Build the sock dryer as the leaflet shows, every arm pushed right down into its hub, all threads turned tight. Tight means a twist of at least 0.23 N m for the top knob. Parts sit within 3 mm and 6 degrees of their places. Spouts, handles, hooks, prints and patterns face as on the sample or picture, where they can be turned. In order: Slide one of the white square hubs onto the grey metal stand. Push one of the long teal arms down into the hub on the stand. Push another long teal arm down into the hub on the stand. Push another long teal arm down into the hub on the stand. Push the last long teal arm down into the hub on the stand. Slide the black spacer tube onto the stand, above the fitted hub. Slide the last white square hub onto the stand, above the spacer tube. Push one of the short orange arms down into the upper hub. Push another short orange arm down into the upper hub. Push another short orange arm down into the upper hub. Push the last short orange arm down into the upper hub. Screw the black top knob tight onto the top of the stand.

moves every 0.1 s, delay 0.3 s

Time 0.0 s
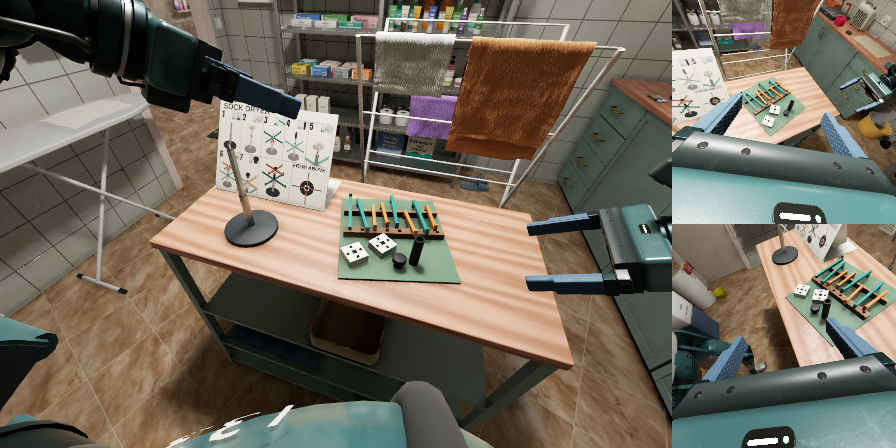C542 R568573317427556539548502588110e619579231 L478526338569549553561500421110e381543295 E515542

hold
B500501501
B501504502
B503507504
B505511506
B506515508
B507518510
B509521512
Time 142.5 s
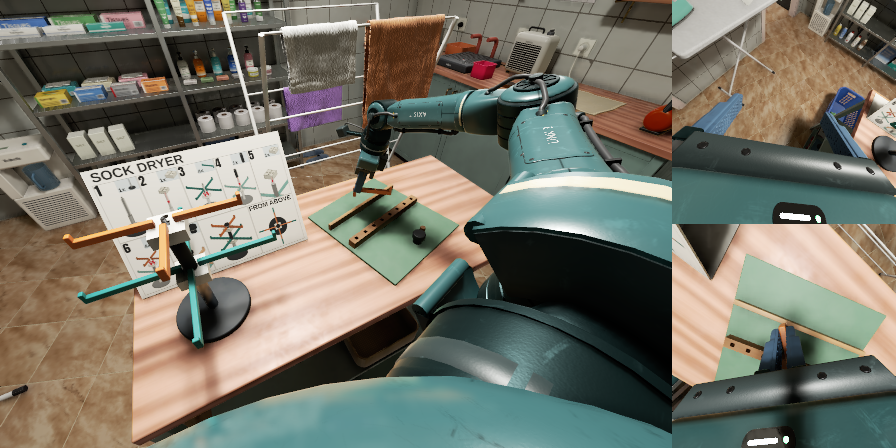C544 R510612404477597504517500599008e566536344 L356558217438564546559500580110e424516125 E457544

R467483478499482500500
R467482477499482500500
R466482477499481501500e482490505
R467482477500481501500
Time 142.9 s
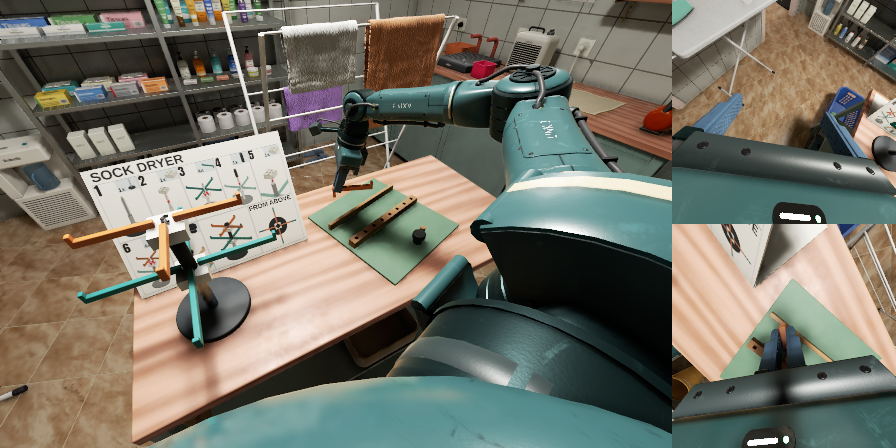C544 R496604394477597498488499599008e563534345 L356558217438564546559500580110e424516125 E457544

R468482477500481500500
R468482477500481500500
R468482476499481500500
R469482476499481500500
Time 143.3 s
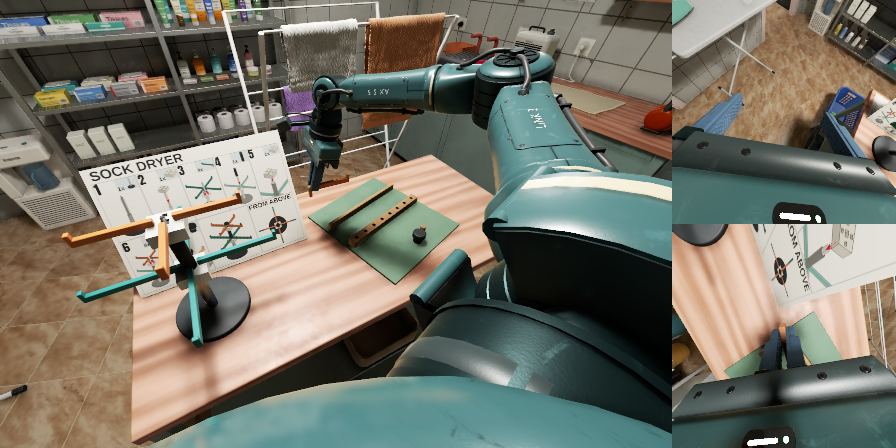C544 R481596384478597491460500592008e556530347 L356557217438564546559500580110e424516125 E457544

R469481477500481501500
R470481477500482501500
R470481477499481500500e473489499
R471482477499481500500
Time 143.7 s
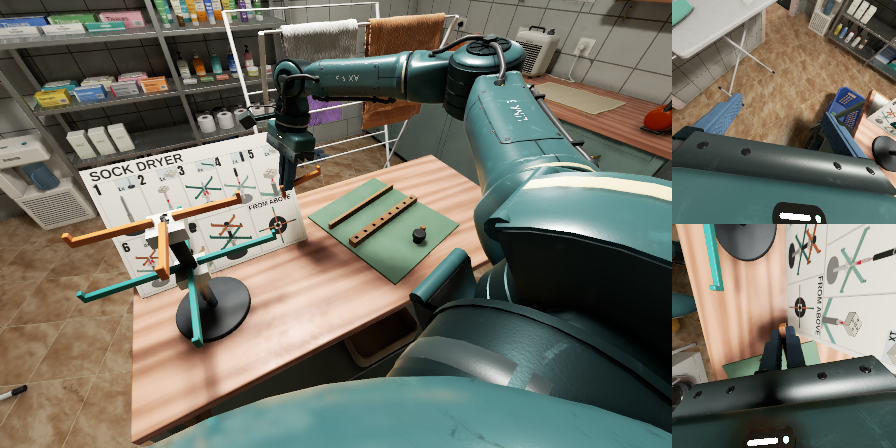C544 R467588373482597484435500576008e546527349 L356557217438564546559500580110e424516125 E457544

R471482477500482500500
R473483478500482500500
R473482477500481500500
R474483478500481500500
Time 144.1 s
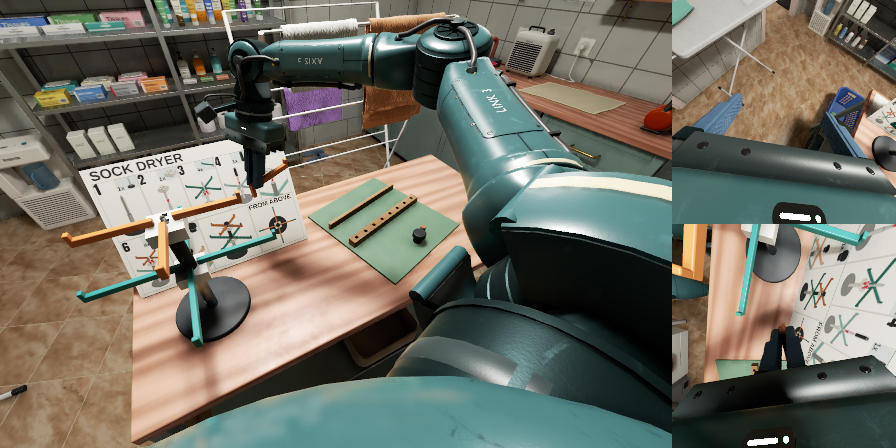C544 R455579363487597479416500555008e534523349 L356557217438564546559500580110e424516125 E457544

R475483478500481500500
R476484479499481500500
R478485480500481500500
R480486480500481500500
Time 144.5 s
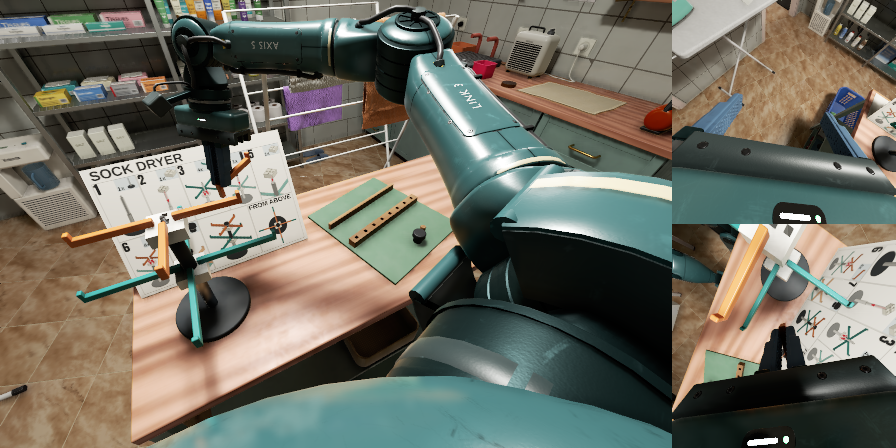C544 R443572353493597476404500528008e521520347 L356557217438564546559500580110e424516125 E457544

R481486481500481500500
R483488482500482500500
R485491484500481500500
R488494485500481500500e479496488
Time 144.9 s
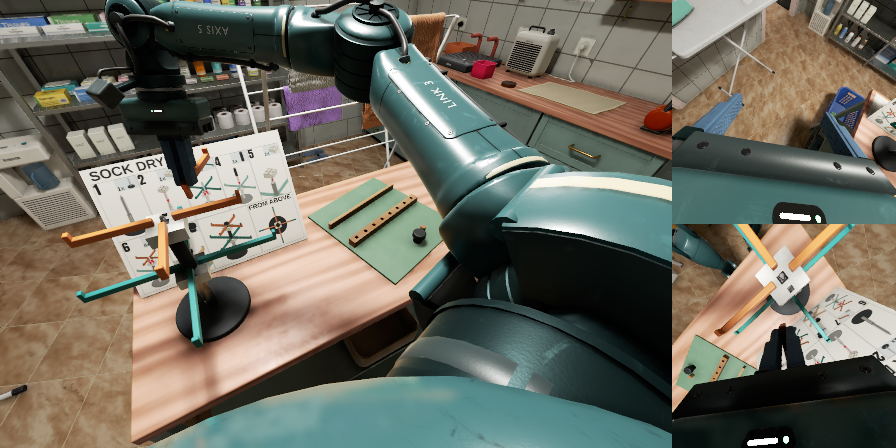C544 R434565344500597475400500499008e508518342 L356557217438564546559500580110e424516125 E457544

R491497487500482500500e484496489
R495499491500485500500
R499501495499489500500
R500502498499494500500
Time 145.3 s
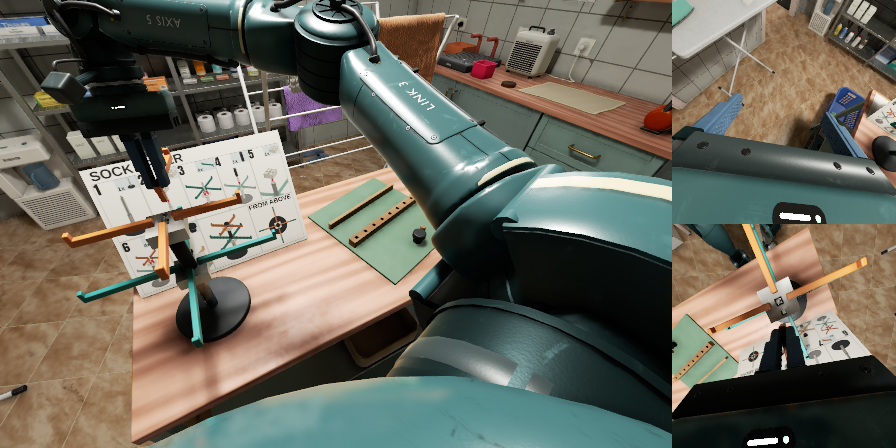C544 R428562337508597476404500471008e498516337 L356557217438564546559500580110e424516125 E457544

hold
R500500500
hold
R501500499
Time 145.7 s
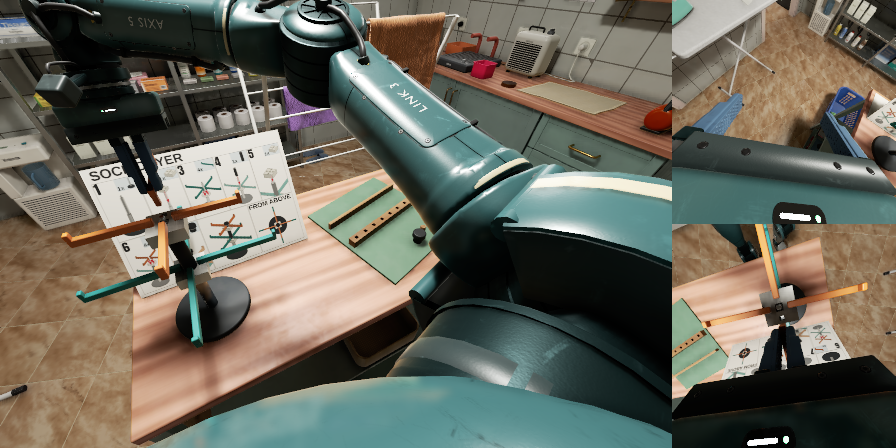C544 R427562335511596476409500458008e494516335 L356557217438564546559500580110e424516125 E457544

R502502497500502500500
R504504495500504500500
R504505495500504500500
R502505497500503500500
R501508499
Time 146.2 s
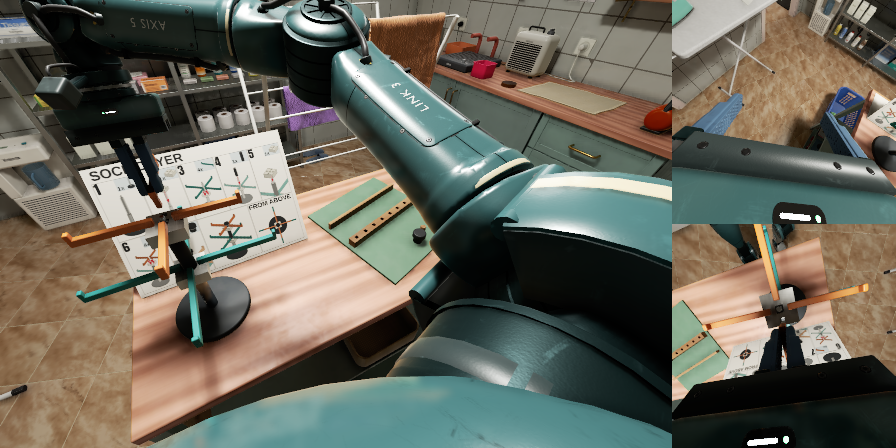C544 R427562334511597476409500460008e495516335 L356557217438564546559500580110e424516125 E457544

R500510500500500500500
R500510500500496500500
R500509499500493500500
R500508499
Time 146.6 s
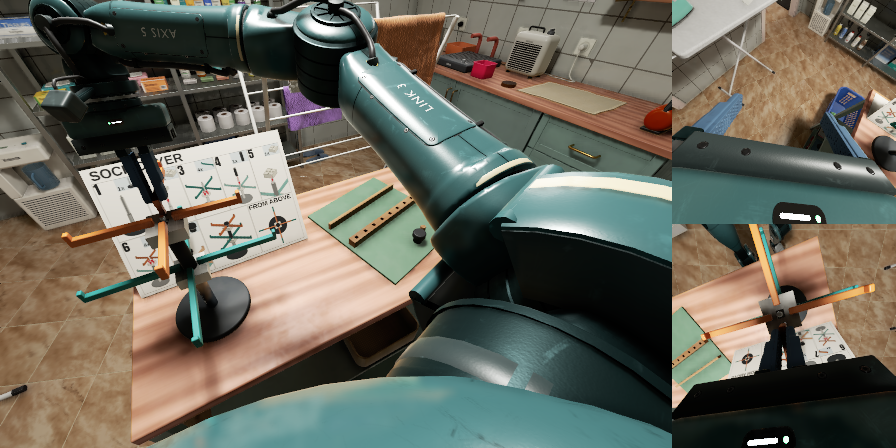C544 R428565333510597476407500463008e497517337 L356557217438564546559500580110e424516125 E457544

R500508500500498499500
hold
hold
R500512499
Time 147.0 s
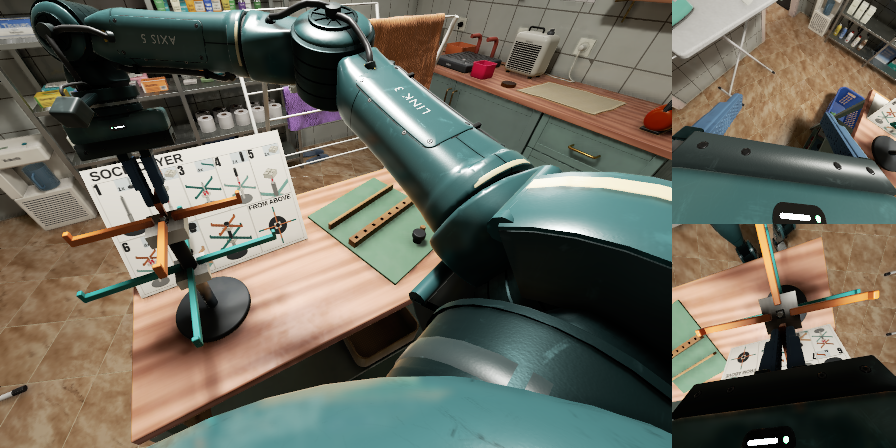C544 R428566333511597476410499457008e497518337 L356557217438564546559500580110e424516125 E457544

R501517499
R501522499500500499500
R501526499499500498500
R501530499
R501532499
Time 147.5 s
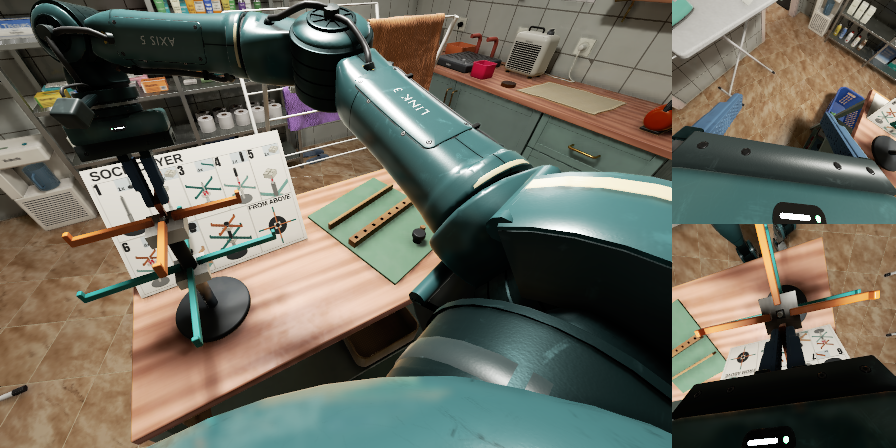C544 R428567333510597476410499457008e496518337 L356557217438564546559500580110e423516125 E457544

R501528499500500498500
hold
hold
hold
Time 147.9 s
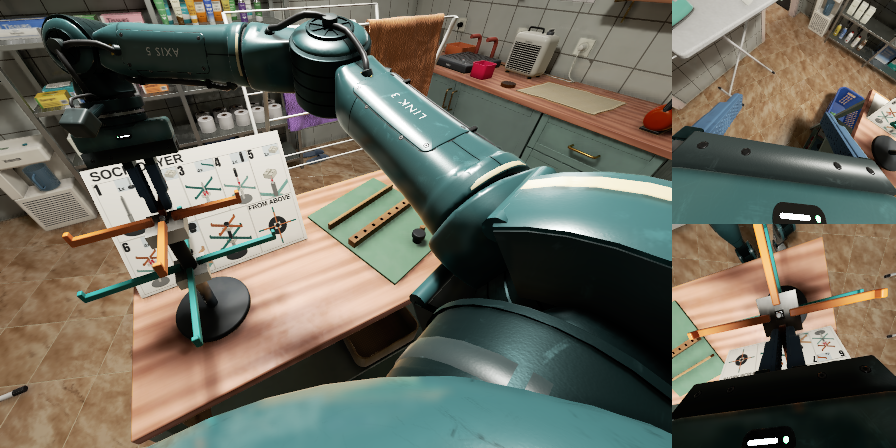C544 R428570333511596475410499457008e496521338 L356557217438564546559500580110e423516126 E457544

R501512499502500499500
R501501499503500500500
R501497499
R500496499501501500500
R500495500
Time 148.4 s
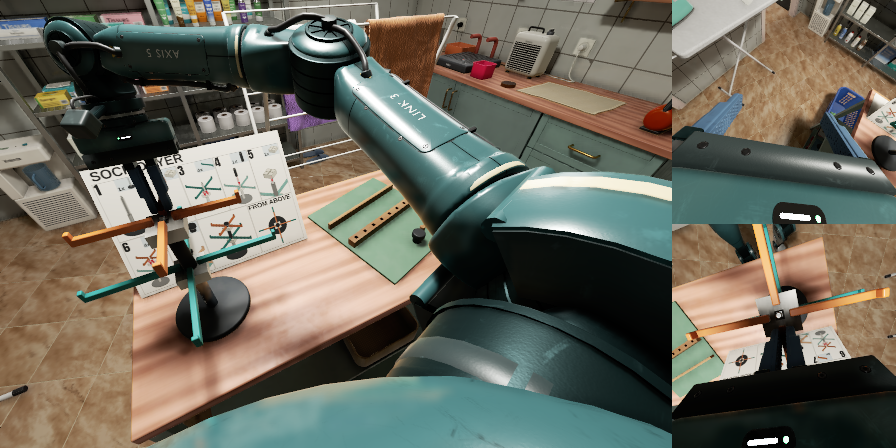C544 R428570333511596475409499458008e496520338 L356557217438564546559500580110e423516126 E457544

hold
hold
hold
R500505499
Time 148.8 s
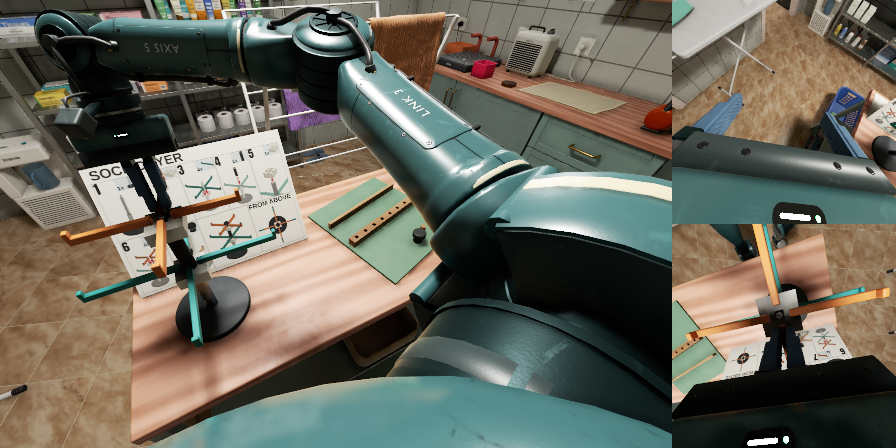C544 R428568333511597477409500458008e497519337 L356557217438564546559500580110e424516125 E457544

R500509499
R500505500
R500501500500500500511
R500500500
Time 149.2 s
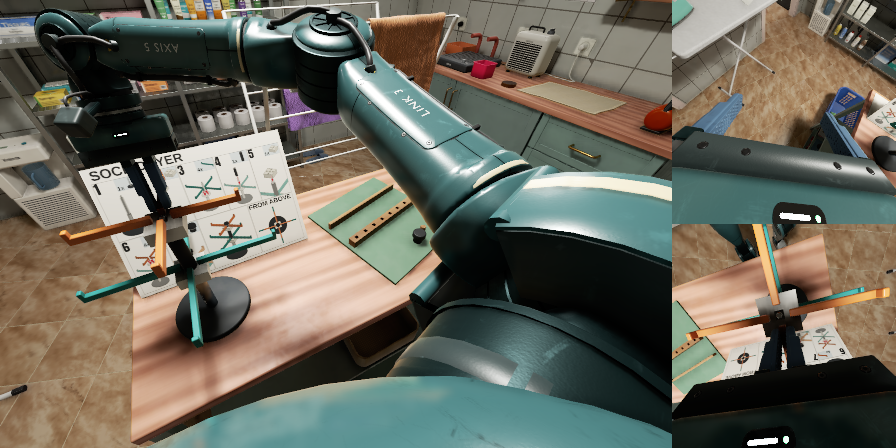C544 R428569333511597477409500458008e497519337 L356557217438564546559500580110e424516125 E457544

hold
hold
hold
hold
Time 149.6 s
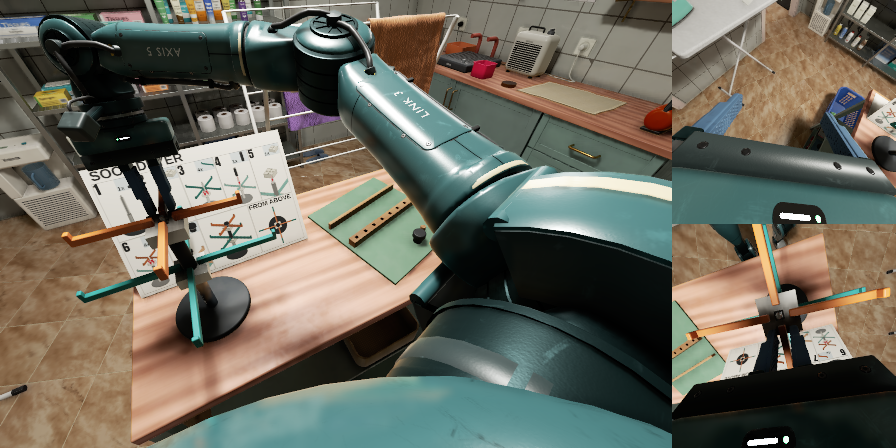C544 R428570333511597477409500458019e497520338 L356557217438564546559500580110e424516125 E457544

R499486503500500500534
R501475507
R515482516502502501500e516487505
R531498525504503501500
R541511528504503502500
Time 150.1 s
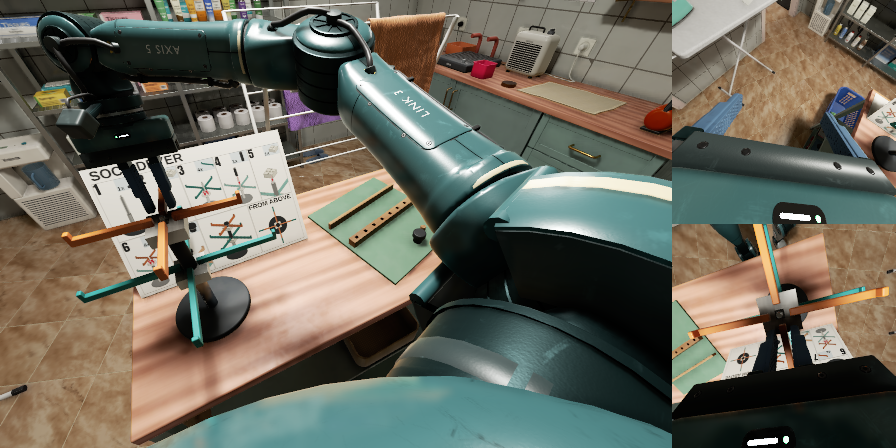C544 R428567333510597477409500458022e497519337 L356557217438564546559500580110e424516125 E457544

R543518526504503502500
R543520522503503501500
R543521520503502501500
R544522520503502501500
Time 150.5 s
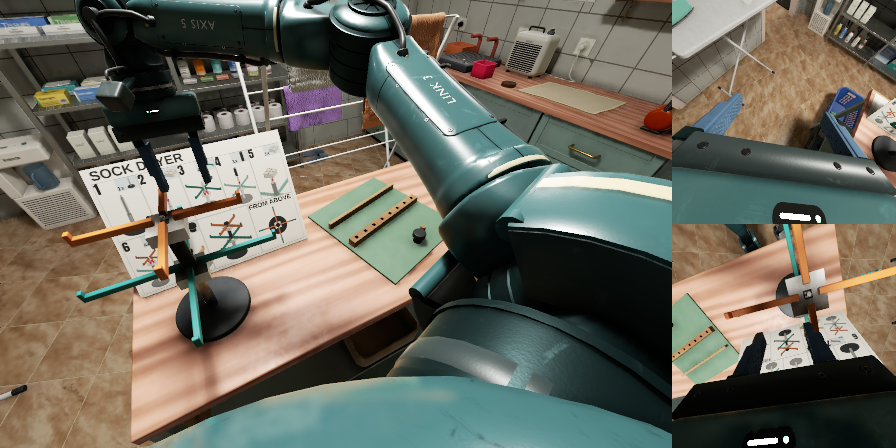C544 R439565343508598482408500462053e509516342 L356557217438564546560500580110e424516125 E457544

R544522520503502500500e544508505
R545522518502502500500e543508502
R545522517502502501500e545509499
R545522516502502501500
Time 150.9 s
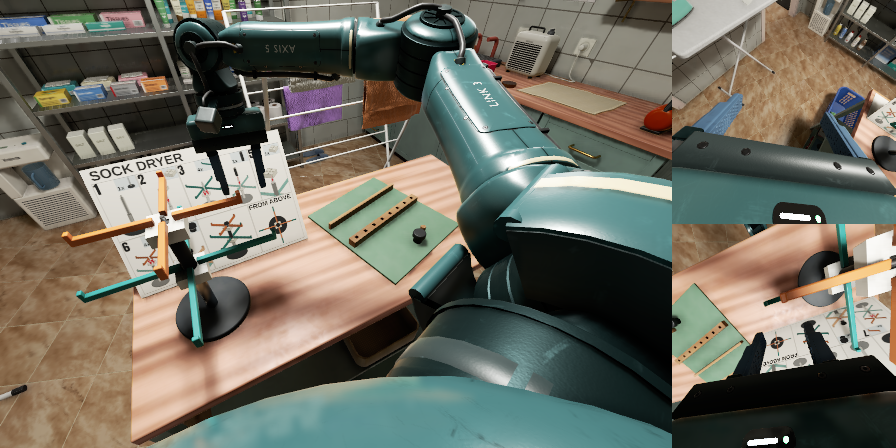C544 R458574352505599486406500465053e530520348 L356557217438564546560500580110e424516125 E457544

R545521515502502500500
R546522514502502500500
R546521514502501500500
R547522513502501500500
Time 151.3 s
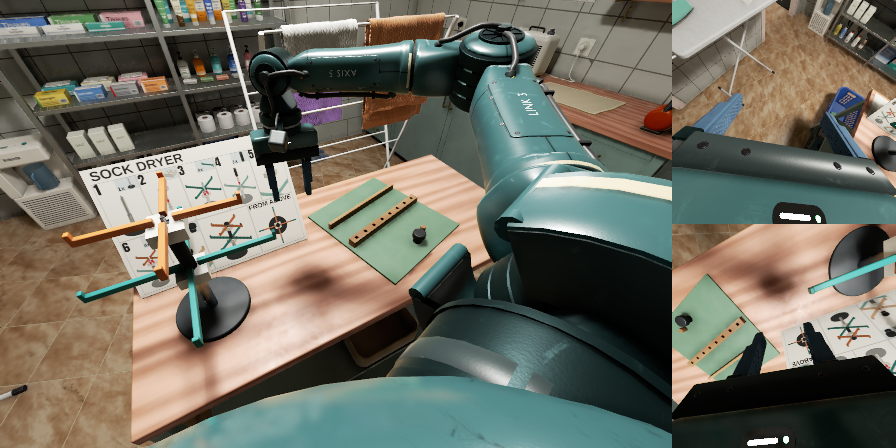C544 R478584360503599490405499468053e550525348 L356557217438564546560500580110e424516125 E457544

R547522512502502500500
R547521512502502500500
R547521511502501500500
R548521510502501500500
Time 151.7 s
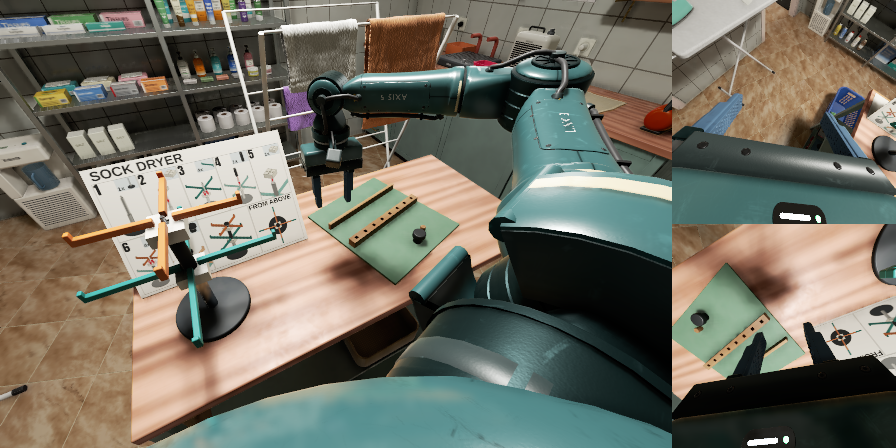C544 R499593366502600493404500470053e567531343 L356557217438564546559500580110e424516125 E457544

R547520509502502500500
R547521508
R548521508501502500500
R548521507502502500500
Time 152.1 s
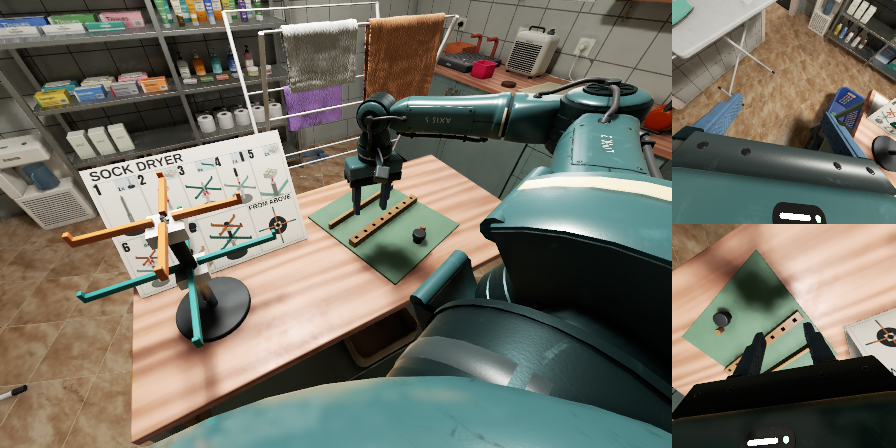C544 R519603371501600496404500473053e582536335 L356557217438564546559500580110e424516125 E457544

R545521505502502501500
R536520504502502501500e513507483
R525517503502501500500
R511509502
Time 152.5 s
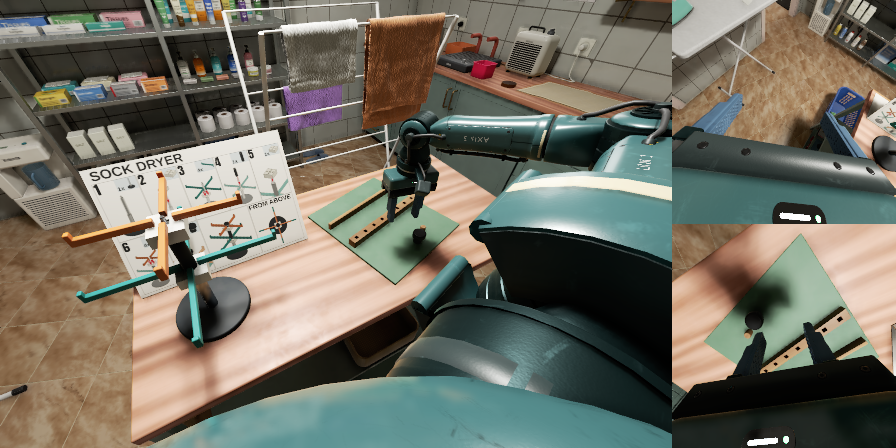C544 R540612375501600498403500476053e593540325 L356557217438564546559500580110e424516125 E457544

R503503500
R500500500
hold
R500501500
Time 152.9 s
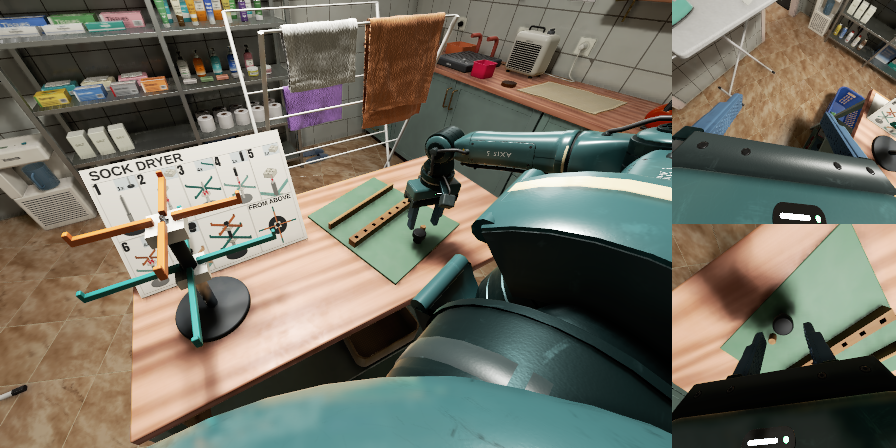C544 R552619376500600500403500477053e597541320 L356557217438564546559500580110e424516125 E457544

R500508502500501500500
R500515503
R500518502
R500517501
R500514501
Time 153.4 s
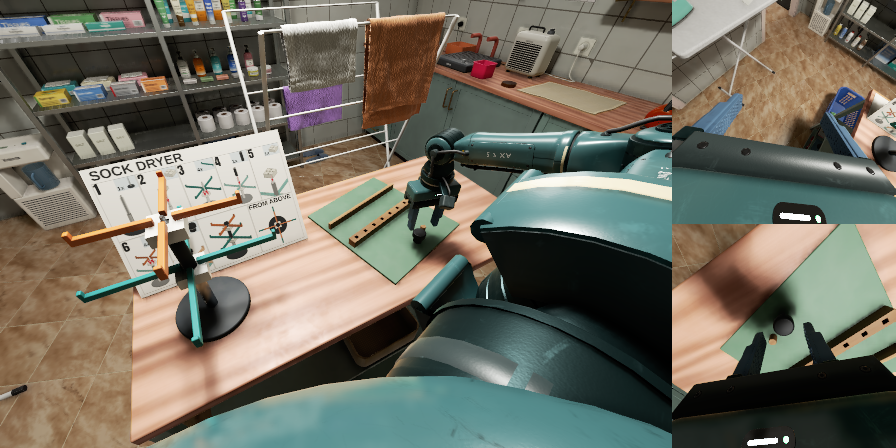C544 R552620376500600500403500478053e597541321 L356557217438564546559500580110e424516125 E457544

R501512500
R501507500
hold
R500500500
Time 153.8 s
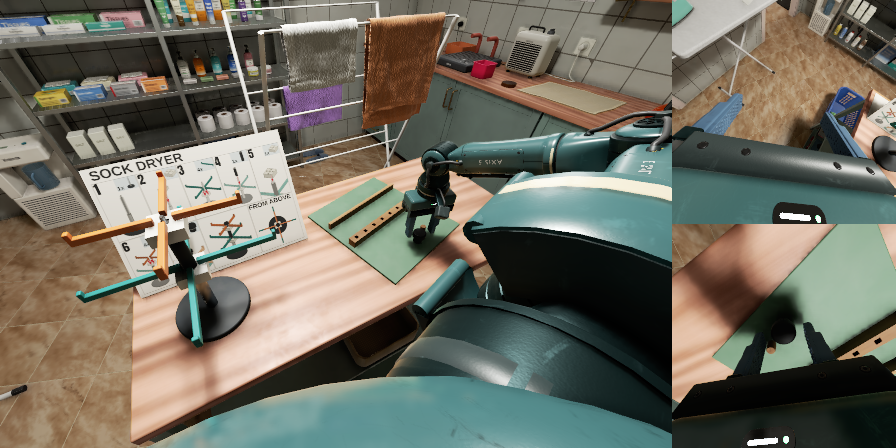C544 R552627377500600500402500478053e594540324 L356557217438564546559500580110e424516125 E457544

R500500500500500500472
hold
hold
hold
hold
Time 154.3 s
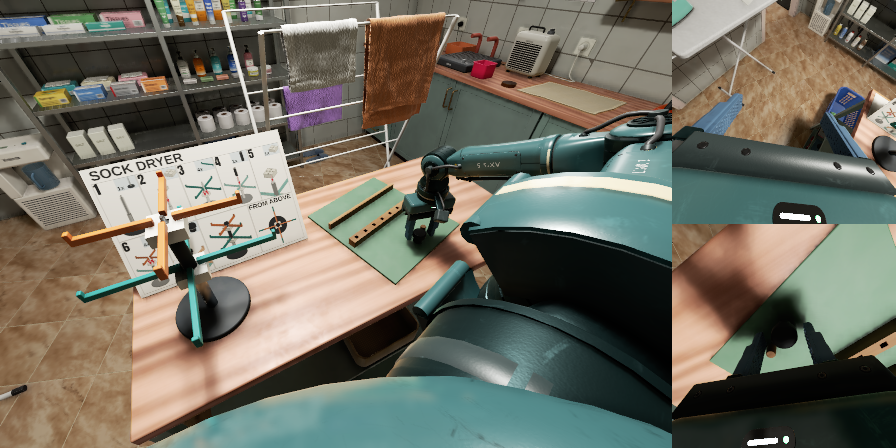C544 R552629377500600500402500478052e594540324 L356557217438564546559500580110e424516125 E457544

hold
hold
hold
R497488497500498500490
R492475493500496500500
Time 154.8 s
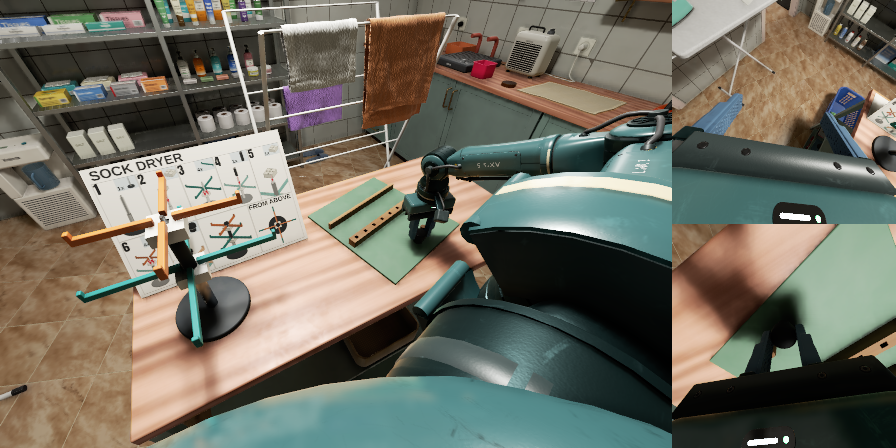C544 R552629377500600500402500478032e594540324 L356557217438564546559500580110e424516125 E457544

R481468485500493500500
R471466478500491500500
R466467474500490500500
R463467473499490500500
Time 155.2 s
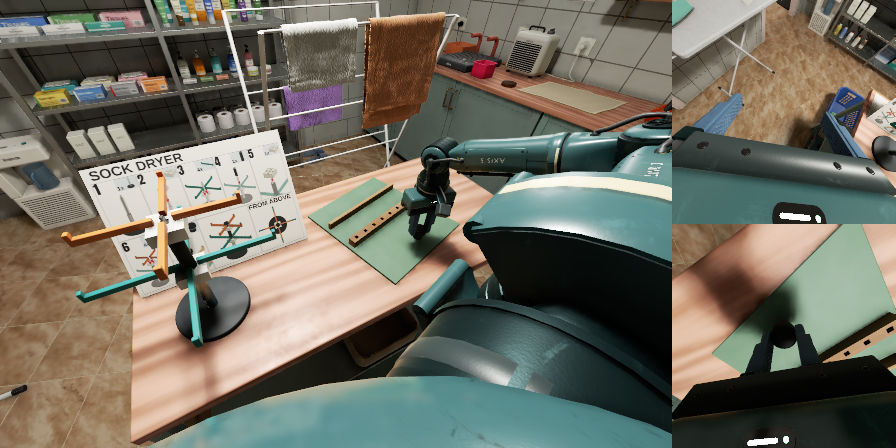C544 R550622375500600500403500474031e595541322 L356557217438564546559500580110e424516125 E457544

R462468474499491500500
R461469475500491500500
R461470476500491501500
R460469476499491501500
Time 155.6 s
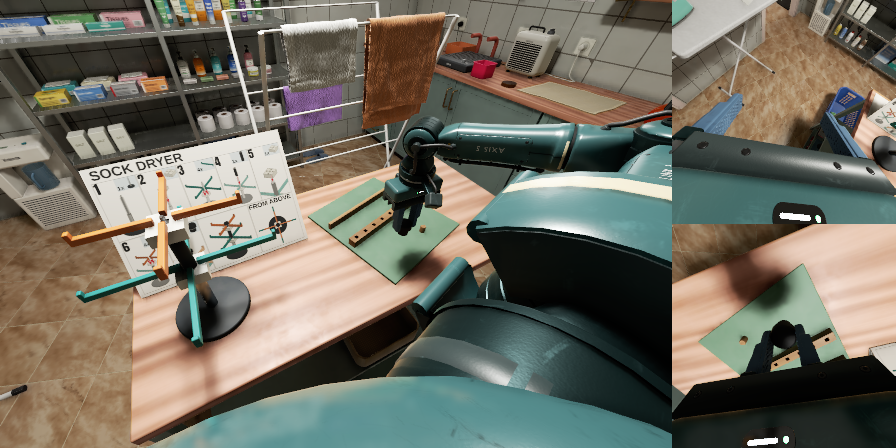C544 R535607363500600501409501460031e596540321 L356557217438564546559500580110e424516125 E457544

R460470477499492500500
R458470477500491500500e472488524
R458471478500491500500e467483524
R457472479499491500500e464479524
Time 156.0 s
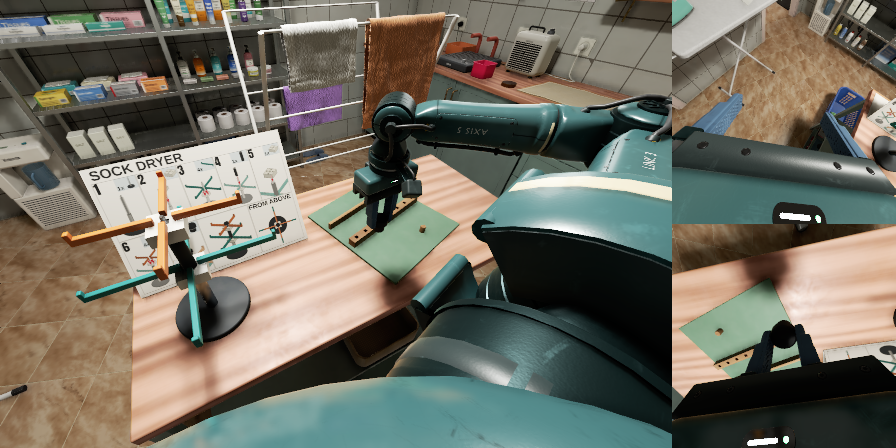C544 R518594353500600501415500448031e590538328 L356557217438564546559500580110e424516125 E457544

R456472480499491500500e459480523
R456472481500491500500e456481520
R456474482500492501500e455478515
R455474483500492501500
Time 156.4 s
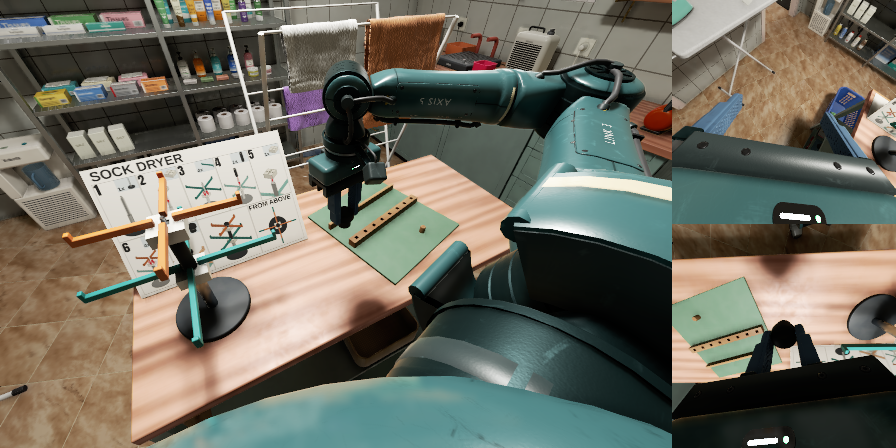C544 R499581343500600501423501436031e576531339 L356557217438564546559500580110e424516125 E457544

R454475485500491500500
R452476486500490500500
R451477487500490501500
R451478488500491501500
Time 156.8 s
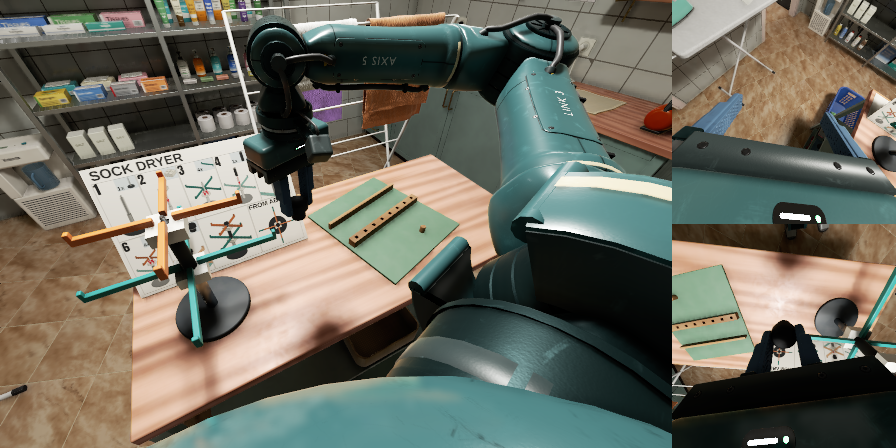C544 R479569335500600501432501427031e556522346 L356557217438564546559500580110e424516125 E457544

R450480490500490500500e450484493
R448483492500489500500e449486489
R447488495500489501500e450492487
R449494498500488501500
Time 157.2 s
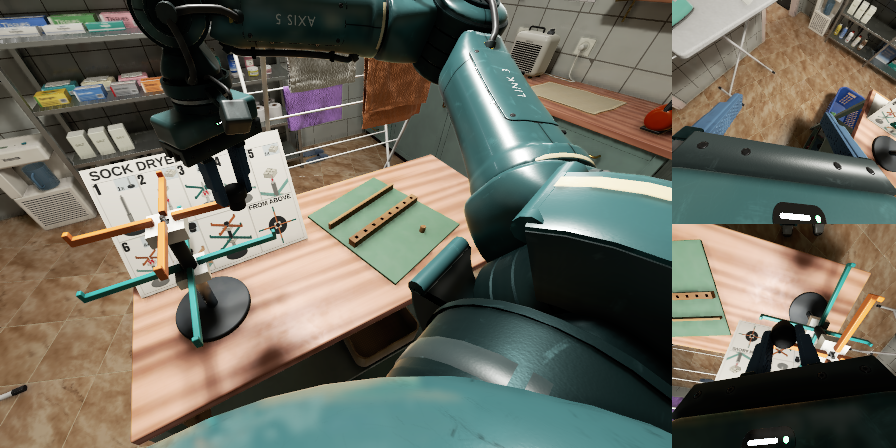C544 R458559329500600500443500418031e533514347 L356557217438564546559500580110e424516125 E457544

R460503500501489501500
R474511502501490501500
R488510503
hold
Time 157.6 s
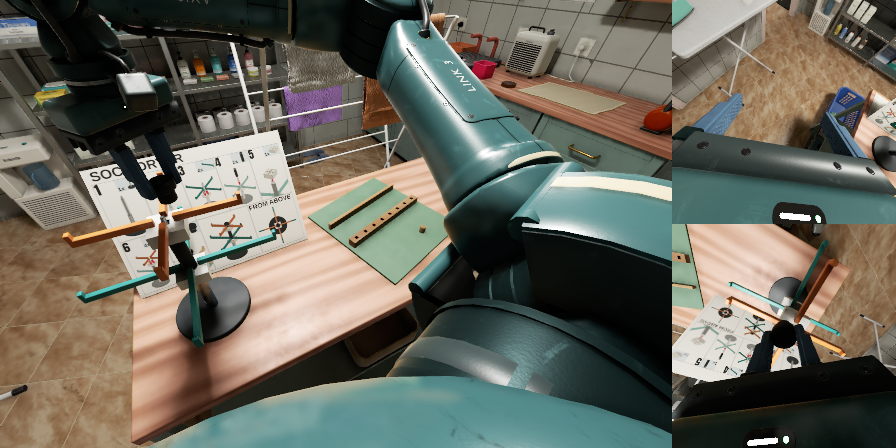C544 R435555327501600500459500409031e511511341 L356557217438564546559500580110e424516125 E457544

R500501500500500500500
hold
R500502500
R502509500
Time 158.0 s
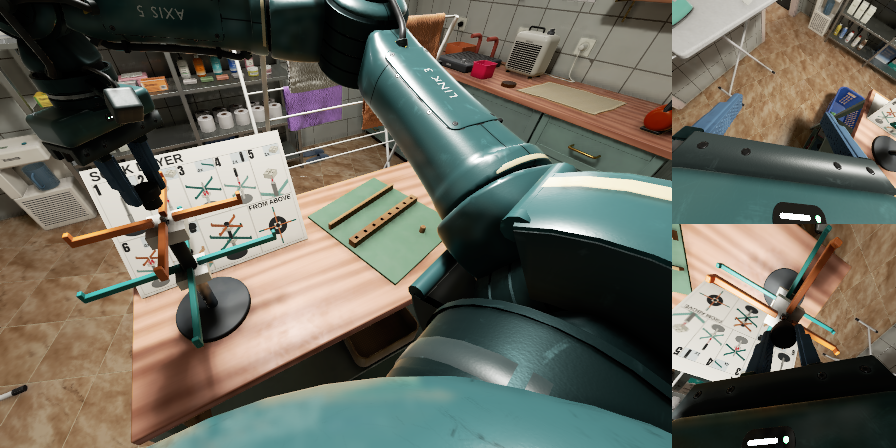C544 R430558327500600500465500406031e504513339 L356557217438564546559500580110e424516125 E457544

R502515499
R501514499
R500510500
R500509500
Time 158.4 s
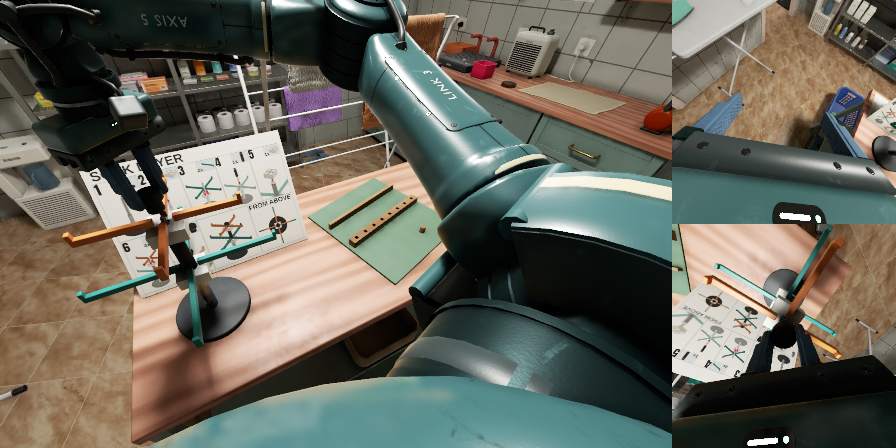C544 R431561327500600500465500406031e504513339 L356557217438564546559500580110e424516125 E457544

R501508500
hold
hold
R500503500500521500500
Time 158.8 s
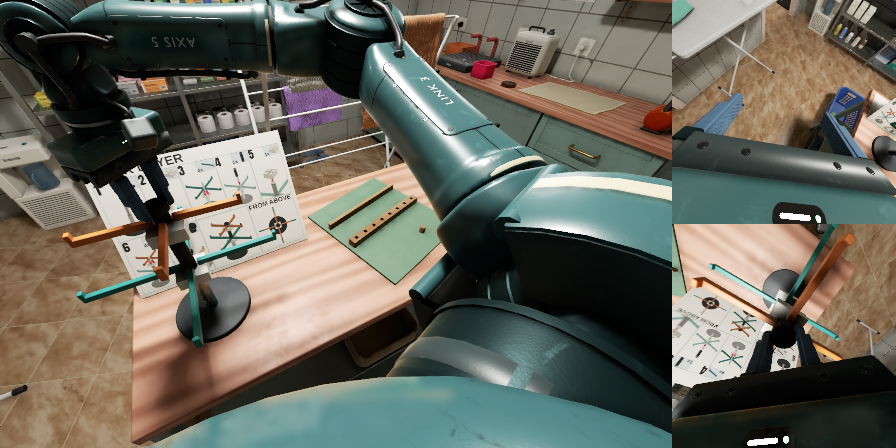C544 R431565327500600500465500406031e505516340 L356557217438564546559500580110e424516125 E457544

R500503500500543500500e500495498
R500503500500551500500
R500503500500551500500
R500503500500551500500
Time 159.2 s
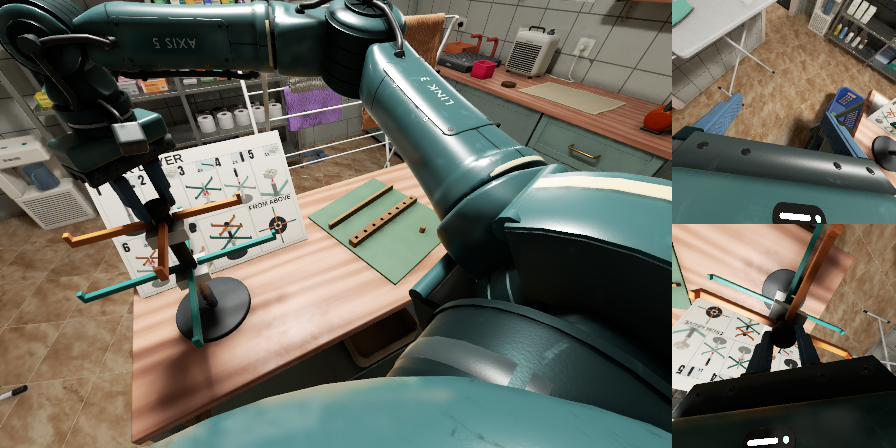C544 R431565327500600500446500416031e505516340 L356557217438564546559500580110e424516125 E457544

R500503500500551500500e500491497
R500503500500552500500
R500503500500552500500
R499503500500552500500
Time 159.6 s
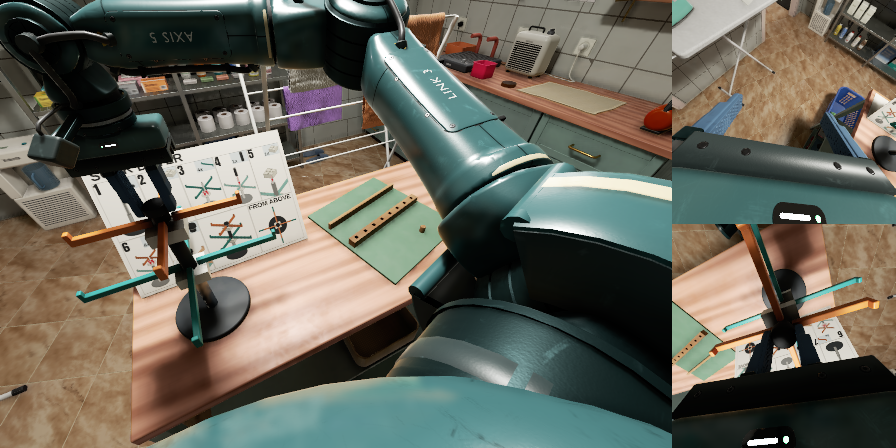C544 R431565327500600500403500477031e505513340 L356557217438564546559500580110e424516125 E457544

R499503500500552500500
R499503500500552501500e500490496
R499502500500551501500
R499502500500551500500
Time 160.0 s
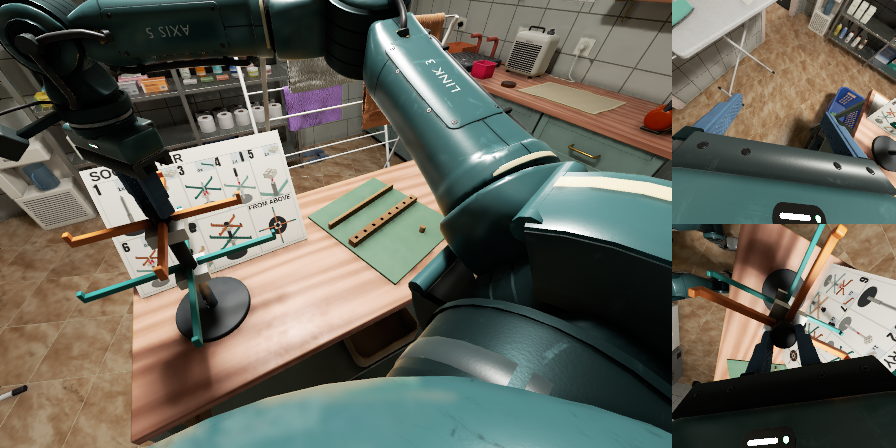C544 R431565327501600500415501552031e505510338 L356557217438564546559500580110e424516125 E457544

R499502500501552500500
R499502500501552500500
R499502501501552500500
R499502501501552500500e499489493
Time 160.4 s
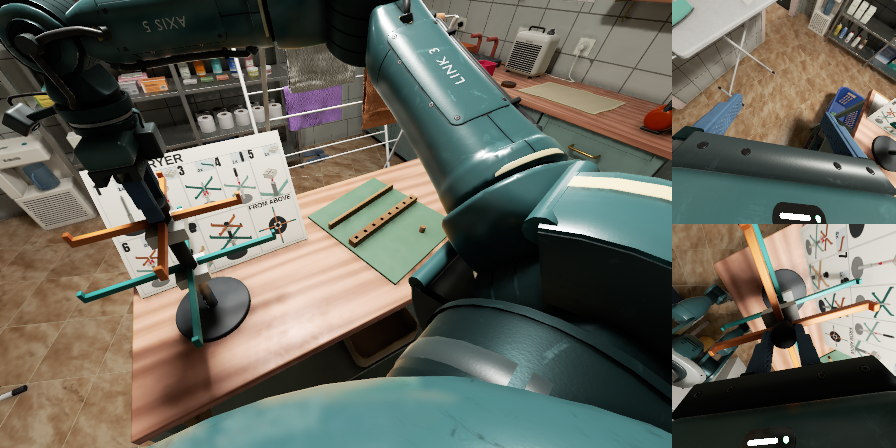C544 R431565327501600499475501597031e505506337 L356557217438564546559500580110e424516125 E457544

R499502501501552500500
R499502501501552500500
R499502501501552500500
R499501502501552500500e498487491
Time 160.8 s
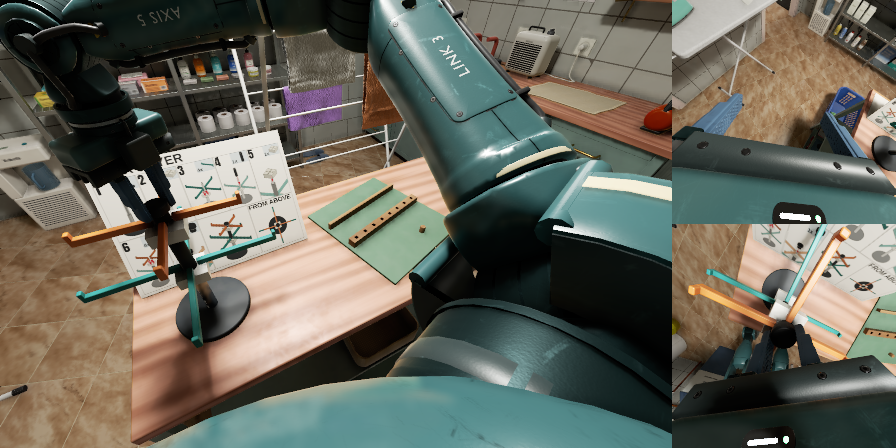C544 R431565327500600499550501587031e505502335 L356557217438564546559500580110e424516125 E457544

R499501502501552500500
R499501502501551500500
R499501502501552500500
R499501502501552500500e498494494
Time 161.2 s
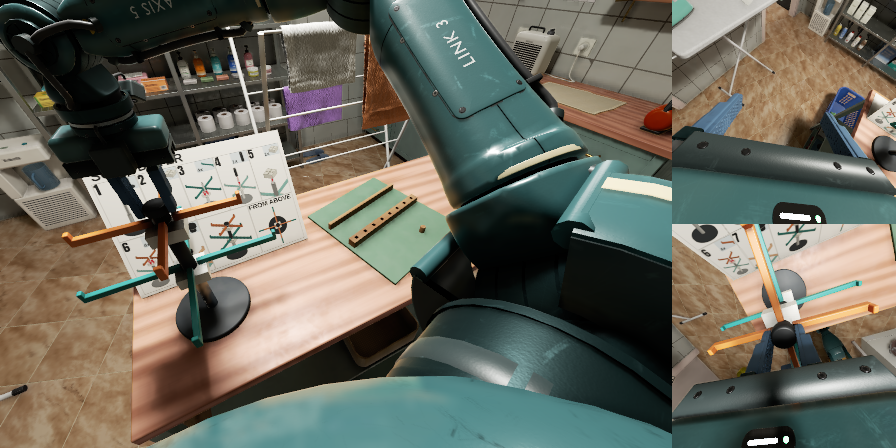C544 R431566327500600499596500527031e505498332 L356557217438564546559500580110e424516125 E457544

R500501502500552500500
R500501502500552500500
R500501501501549500500
R500501501500530500500
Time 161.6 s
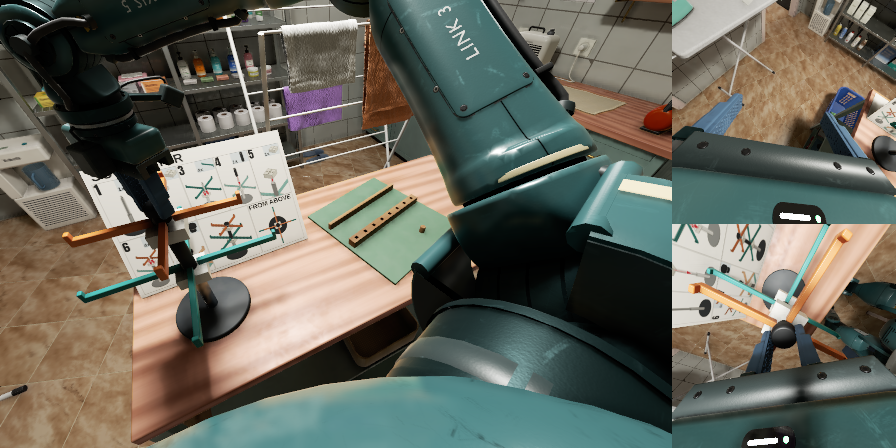C544 R431566327500600499588500452031e504494329 L356557217438564546559500580110e424516125 E457544

hold
hold
hold
R500501501500500500511
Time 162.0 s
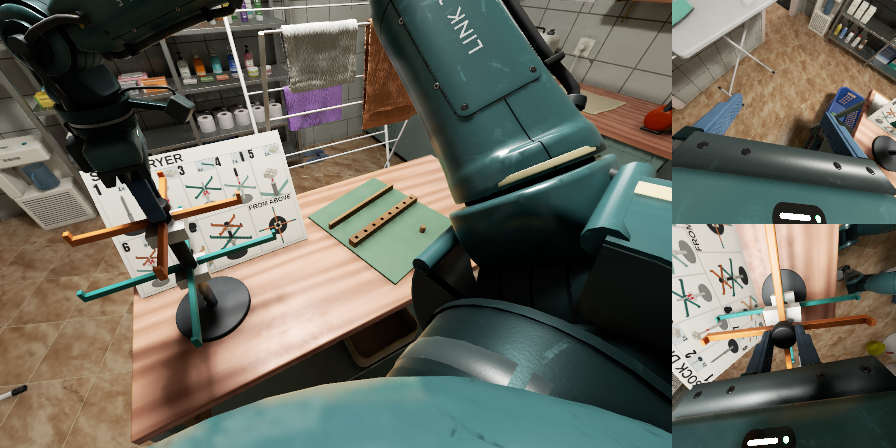C544 R431566327500600500549500413031e503491325 L356557217438564546559500580110e424516125 E457544

hold
hold
hold
R500499500501488500500
R500499500500468500500
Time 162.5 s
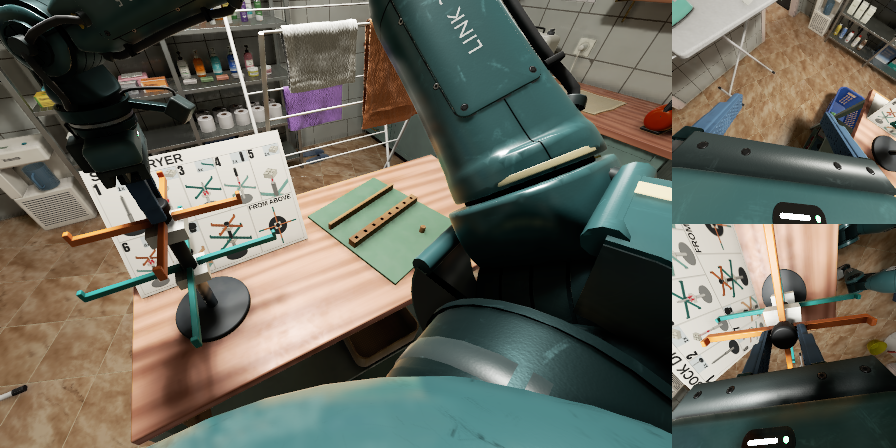C544 R431566327500600499549499413041e503491325 L356557217438564546559500580110e424516125 E457544

R500500500500453499500
R500501500500449500500
R500500500500448500500
R500500500500448500500
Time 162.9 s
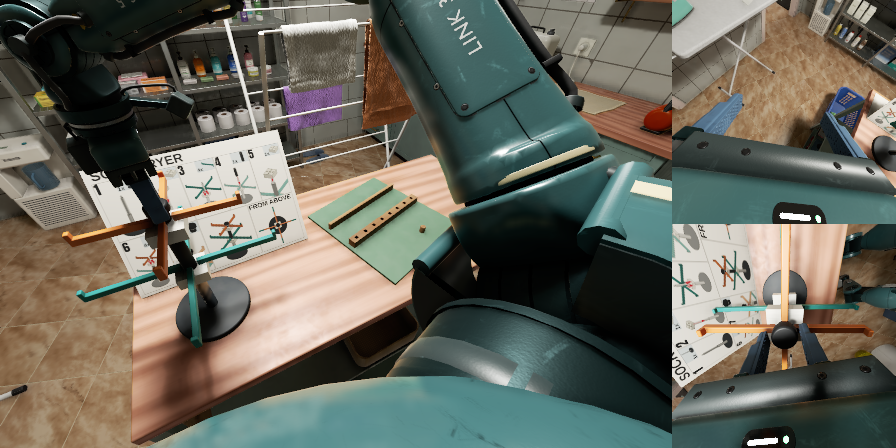C544 R431566327500600500567500426042e504492327 L356557217438564546559500580110e424516125 E457544

R500500500500448500500
R500500500500448499500
R500500500500449500500
R500500499500449500500e501507505
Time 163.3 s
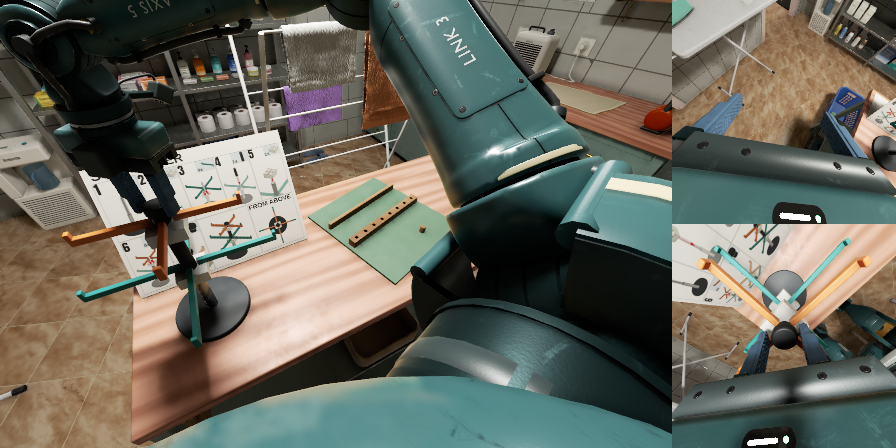C544 R431566327500600500600500495042e505497331 L356557217438564546559500580110e424516125 E457544

R500500499500448500500
R500500500500448500500
R500501500500449500500
R500500500500449500500
